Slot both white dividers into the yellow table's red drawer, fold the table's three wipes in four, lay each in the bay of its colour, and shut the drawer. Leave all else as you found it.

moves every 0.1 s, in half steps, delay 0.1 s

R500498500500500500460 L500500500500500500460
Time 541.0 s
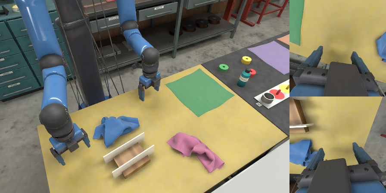C547 R436666332500600500427500432094e407617406 L507673416500600500427500431094e480622491

R517478497499486497460 L503490512503510495460
R541446492499464493460 L507476532505524485460
R555432490500450491500 L511470543506532478500
R558440489501448489500 L512470545506534477500
R560456490499448488460 L512470545506534477460
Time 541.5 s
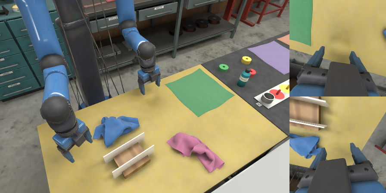C547 R445655330505600500449503414072e410615402 L509668423512599502416511446076e478623496

R558472489499446488468 L512470545506534477467
R559480487499446488500 L511472543508534477500
R559484487499448488500 L512472541508534477500
R560484490499448488500 L512472541506534477500
R559482492498448490500 L511472543506534477500
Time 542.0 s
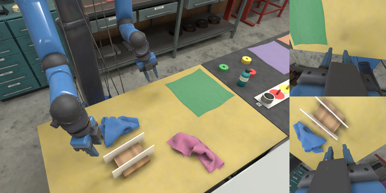C547 R461648327515599505498505400032e416610394 L512660435534594500409533477036e473625508

R561476491498448490500 L511468547506534478500
R567470489499448488500 L512464550506534478500
R572462487499448488500 L511462552506534477500
R577454485499448488500 L512460556506534477500
R560464490499462493500 L509470544506524483500
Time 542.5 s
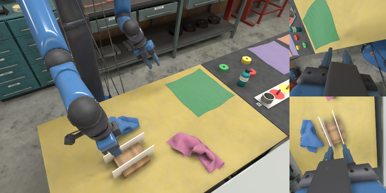C547 R480640324520597513548502412032e426599385 L515650449552585491416553510036e469624527

R526482497499484497500 L504486520
hold
hold
L498500499500500500500
hold
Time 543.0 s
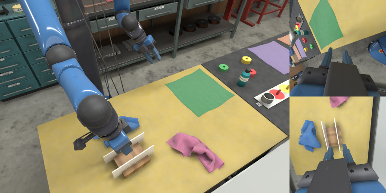C547 R486637323521597515558500419032e431593381 L516647453556582489420557517036e467622534

R500502500 L501502503
R500510500e498510499 L502510501e500510500
R500524500e500526500 L500526500e501526498
R499540502e499540502 L500540500e500538500
R500550500e499544502 L500550500e501540503
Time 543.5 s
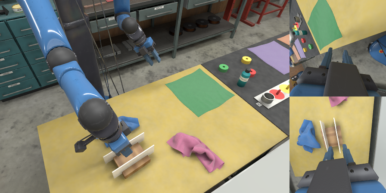C547 R486641323521597515558500418032e431595381 L516652453556582488420557517036e467624535

R500548500e500542500 L500548500e499540502
R500542500e500540500 L500542500e500540500
R500540500e500540500 L500538500e500540500
R500538500e500540500 L500538500e500540500
R500534500e500540500 L500536500e501540498
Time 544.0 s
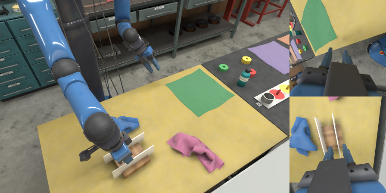C547 R486654323521597515558500418032e431607381 L516664453556582488420557517036e467636535

R500526500e501540498 L500526500e502542496
hold
hold
hold
hold
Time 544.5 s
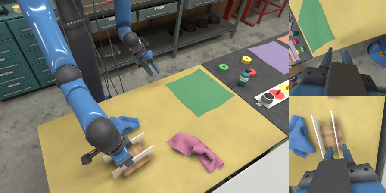C547 R486658323521597515558500418032e431614381 L516668453556582488420557517036e467643535

hold
R513530510
R524556520501500498500
R518554517
R507542508
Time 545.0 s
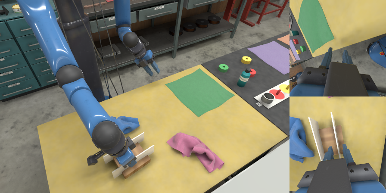C547 R489666326521596515558500418032e431615382 L516669453556582488420557517036e467643535

R501536503
R498532499 L498500499
R498520499
hold
hold
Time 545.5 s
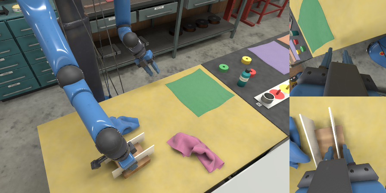C547 R489674326522596515558500418032e431616383 L516669453556582488420557517036e467643535

R500498500500500500467
hold
hold
R500500500
hold
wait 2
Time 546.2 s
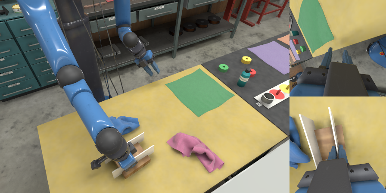C547 R489674326522596515558500418008e431616383 L516669453556582488420557517036e467643535

hold
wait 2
R500474500
R500448500
R499428502
R498424508500502500500
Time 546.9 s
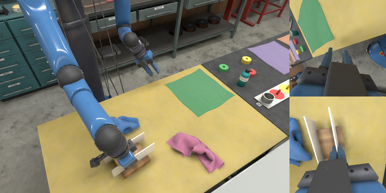C547 R489668326522596515558500418007e431616383 L516669453556582488420557517036e467643535

R490440526501514498500
R483468547501528498500
R478488562502536496500
R474498570501540494500
R471504573501542494500
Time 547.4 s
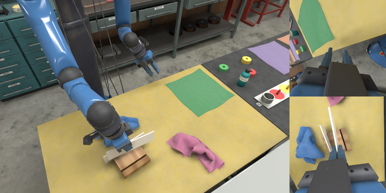C547 R486655335526596510542498409007e427625391 L516669453556582488420557517036e467643535

R473504573502542496500
R473502573502542496500
R472504571500542496500
R472504571501542494500
R471502573503542495500
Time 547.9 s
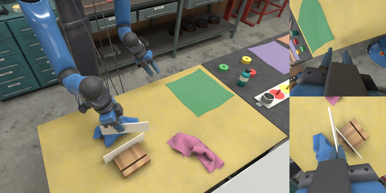C547 R478656355532595497503496400007e416639411 L516669453556582488420557517036e467643535

R471502573502542496500
R472502571500542496500
R472502571500540496500
R472502571500540496500
R470502570500542496500
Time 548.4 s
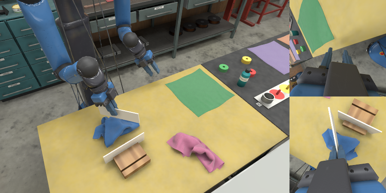C547 R470656375533593484463497407007e402645430 L516669453556582488420557517036e467643535

R470502570501542494500
R470502570501542494500
R472502566500538496500
R482502540501524498500
R494500513
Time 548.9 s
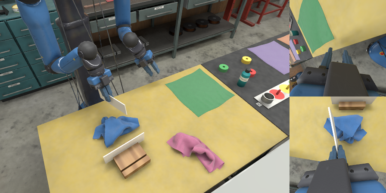C547 R462656394529591471430499429007e386646443 L516669453556582488420557517036e467643535

hold
hold
hold
hold
B499500498
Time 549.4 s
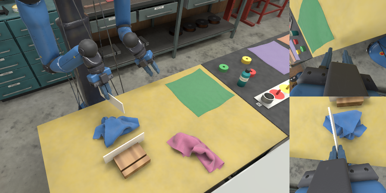C547 R461657395528591471427500431007e385645444 L516669453556582488420557517036e467643535

R500500500 B497500490
B493501480
B490501469
B487502460
B484502451
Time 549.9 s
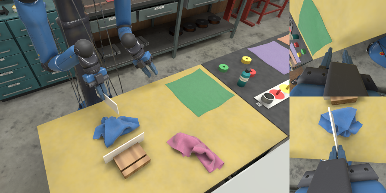C547 R454657395526592469423500436007e380645448 L513669449555582485421557521036e468643534

B480503442
B479503435
B477504430
B476504426
B475504423
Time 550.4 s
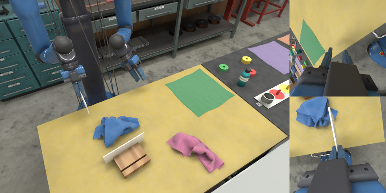C547 R425657399518591464411500455007e366645467 L495669438550582473428557539036e471643531

B475504423
B475504423
B475504424
B476503428
B478503433
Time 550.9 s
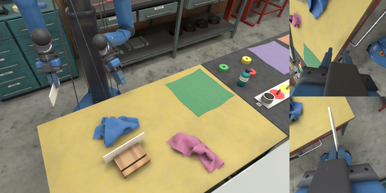C547 R391657413507591460401500483007e354645496 L469669431540582459442557558036e474643526

B481503439
B483503446
B485502455
B488501464
B492501474
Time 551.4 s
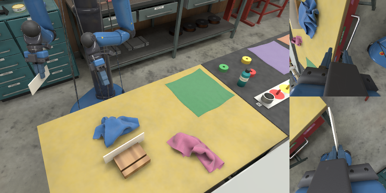C547 R369657431498591459400500505007e352645519 L449669430530582451457557570036e475643522

B495501485
hold
hold
L501542498 B500500500
L501584498
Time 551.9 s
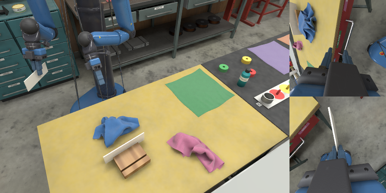C547 R365657435496591460401500510007e352645525 L445669431528582450460557572036e475643521

L503600499
L503596497
L506584492
L508568484
L510554478
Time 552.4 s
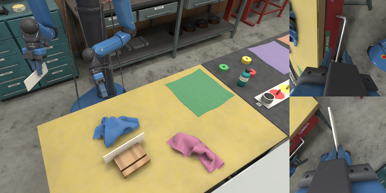C547 R365657435496591460401500510007e352645525 L446693429528582450460557572036e476643524

L513546477
L514542475
L514538475
L509524486
hold
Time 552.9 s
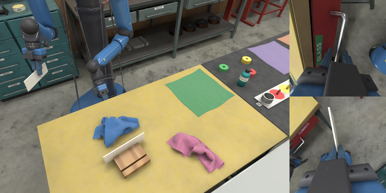C547 R365657435496591460401500510007e352645525 L449706423528582450460557572036e471644521

hold
L500498500500500500464
hold
hold
hold
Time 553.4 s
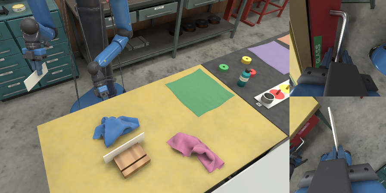C547 R365657435496591460401500510007e352645525 L449707422528582450460557572029e471644521

hold
hold
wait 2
L492500516502500501500
L482500534505500503500
L468502560515500507500
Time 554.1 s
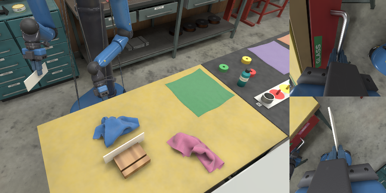C547 R365657435496591460401500510007e352645525 L449707423528582450460557572012e471644521

L458502577521500512500
L452504586525502514500
L452504586525502514500
L453504584525500514500
L453504584526500514500
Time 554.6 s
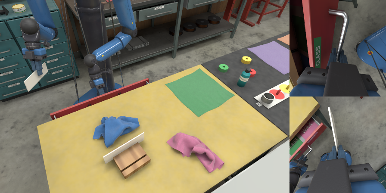C547 R365657435496591460401500510007e352645525 L438708443519592465455540580012e478642523

L452504586526500514500
L451504587526500514500
L452502586526502514500
L453502582525502514500
L464502565517500510500
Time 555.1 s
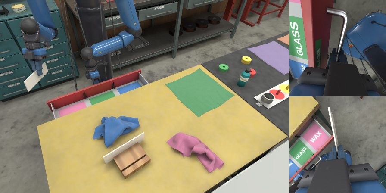C547 R365657435496591460401500510007e352645525 L426708465507599487452515586012e485641521

L475502544511500505500
L487502523
L494502508504502502500
hold
hold
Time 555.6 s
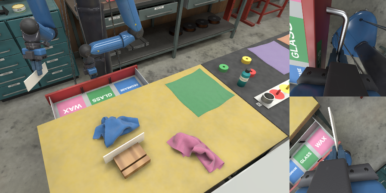C547 R365657435496591460401500510007e352645525 L420708475503600495451506587012e487641519

L497502501500500500522
hold
hold
hold
hold
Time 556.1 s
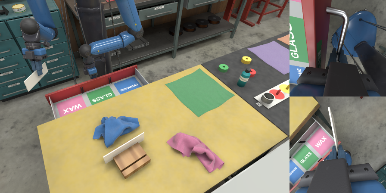C547 R365657435496591460401500510007e352645525 L420708476503600495451505587012e487641518

L501500498
L501498498
hold
hold
hold
L500454500
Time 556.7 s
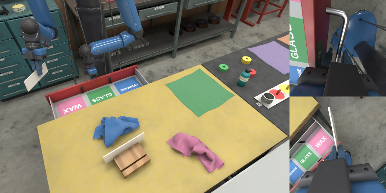C547 R365657435496591460401500510007e352645525 L420708476502600496451505587034e487641518

L501410498
L508398488
L514404475499500502500
L522412457495500506500
L531418442490498508500
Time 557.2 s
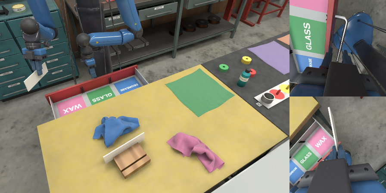C547 R365657435496591460401500510007e352645525 L421688473501600495451505587034e486641520

L535422434487498509500
L535424433487498509500
L537430429488498508500
L538440427486498507500
L541452420484498506500
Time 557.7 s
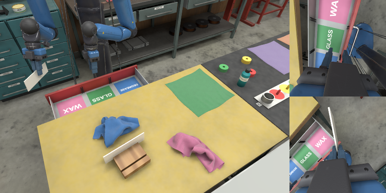C547 R365657435496591460401500510007e352645525 L430666456492599485450509586034e476642524

L544466415484498506500
L546482411489498506500
L550492406492498503500
L552496403495498502500
L552498403497498503500
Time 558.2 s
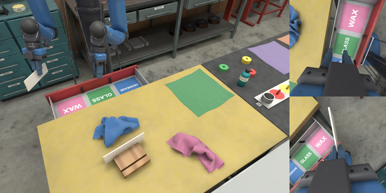C547 R365657435496591460401500510007e352645525 L442659432486596474448515584034e463645514

L551498404496498505500
L551498404496498505500
L552498403500498504500
L552498403505498504500
L552500403507498503500
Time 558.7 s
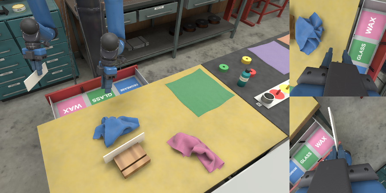C547 R365657435496591460401500510007e352645525 L456658406482594472446514583034e462645490

L551500404506496505500
L551498404506496505500
L551498404506498505500
L551498404508498506500
L551498404508498506500
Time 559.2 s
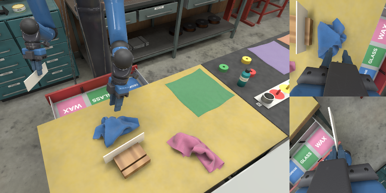C547 R365657435496591460401500510007e352645525 L470658380478595479444505583034e469636463

L553498403503498503500
L553500405498498504500
L551500409496498505500
L547498414496498505500
L531498442
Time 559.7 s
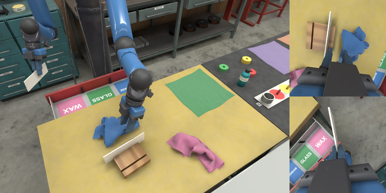C547 R365657435496591460401500510007e352645525 L484659354473594482443499582034e479618440

L513498477
L503498497498498499500
hold
L499502502
L487522490
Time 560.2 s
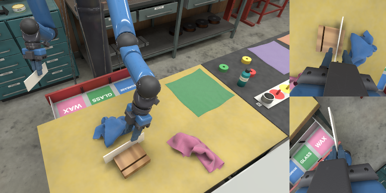C547 R365657435496591460401500510007e352645525 L488658347472594480442500581034e482611435

L474546479
L478550481
L488544492
L496536498
L500534500
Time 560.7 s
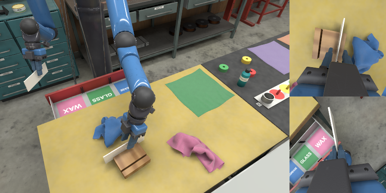C547 R365657435496591460401500510007e352645525 L483669343472594481442499581034e480608432

L502522501
hold
hold
L500500500500500500466
hold
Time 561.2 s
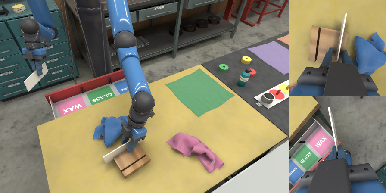C547 R365657435496591460401500510007e352645525 L484674343472594480442500581034e480608432

hold
hold
hold
hold
hold
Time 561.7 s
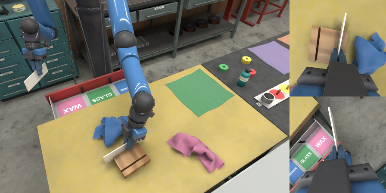C547 R365657435496591460401500510007e352645525 L484674343472594480442500581008e480608432

hold
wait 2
L500474500
L499448502
L492430512
L483426523
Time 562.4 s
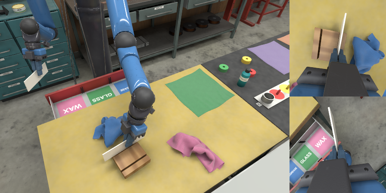C547 R365657435496591460401500510007e352645525 L483666344472594480442500581007e480609432

L465446543499492502500
L447472562498482504500
L438490573498476504500
L435496574498476504500
L433500575498476504500
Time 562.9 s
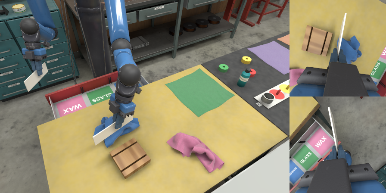C547 R365657435496591460401500510007e352645525 L471656358474593474431501572008e473624446

L434500577498476504500
L434500577498476504500
L434502575498476504500
L434502575498476504500
L434502575498478504500
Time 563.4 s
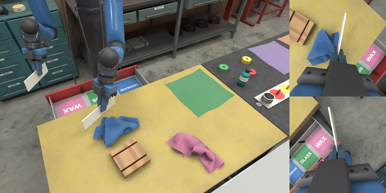C547 R365657435496591460401500510007e352645525 L453656379479592466416500554007e464638467

L434504577499480502500
L435506578500480500500
L436506576500480500500
L436506576502480501500
L438506577502480501500
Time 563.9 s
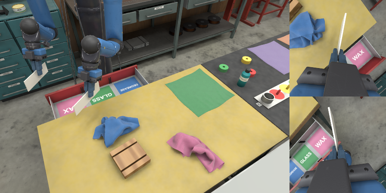C547 R365657435496591460401500510007e352645525 L435657400486591462407501536007e458645488

L438506577500480500500
L435506578499480502500
L435506578501480503500
L438506577502480501500
L441506570502482501500
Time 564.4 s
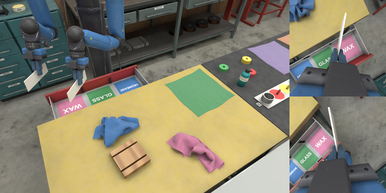C547 R365657435496591460401500510007e352645525 L418659422493591460401500517007e460646502

L464504545502490501500
hold
L500502500
hold
hold
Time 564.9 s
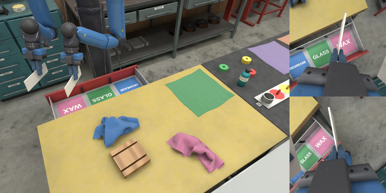C547 R365657435496591460401500510007e352645525 L412660430496592460401500510007e461646504

hold
B500500503
B501499512
B502499525
B503498538
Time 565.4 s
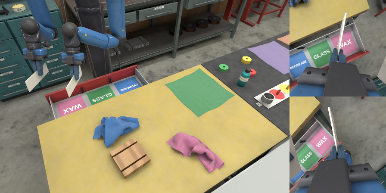C547 R367657434497591459400500508007e352645524 L414659430497591460400500508007e462646504

B504498550
B505497559
B505497566
B505497571
B506497574
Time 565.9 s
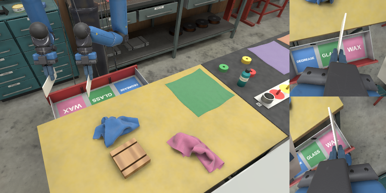C547 R387657424506591460401500486007e352645510 L434660430505592460401500486007e464646513

B506496573
B506497570
B505497564
B504497557
B503498547
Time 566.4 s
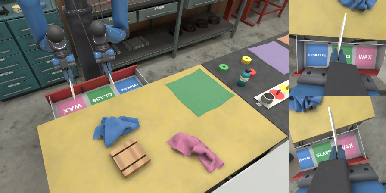C547 R413657419516591463408500461007e358645492 L457660437516592463408500461007e465646525

B503499535
B502499522
B501499509
L498498499
hold
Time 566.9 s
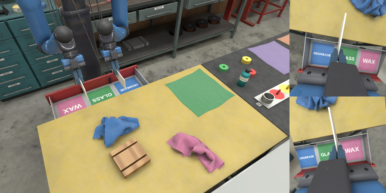C547 R423657419519591464412500452007e362645485 L465660441519592465412500452007e464646530

hold
hold
hold
R487530534511500505500 L482522534504500502500
R474560565519498511500 L464546563509498504500
